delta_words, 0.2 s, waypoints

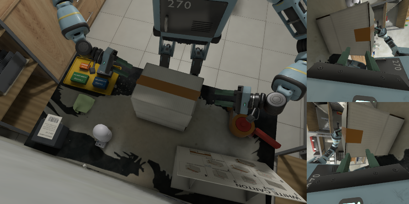R -132 759 485, 89 31 -34, -41 88 -24, 46. L 260 759 346, -90 32 28, -17 -87 46, 46. Base. Camera 1727, -2 92 40, 100 2 0

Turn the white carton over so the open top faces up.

R right 34 down 70 near 3 tipnear 13 ccw 3 tipright 15 L left 36 down 71 away 20 tipnear 1 cw 4 tipleft 19 B499500500
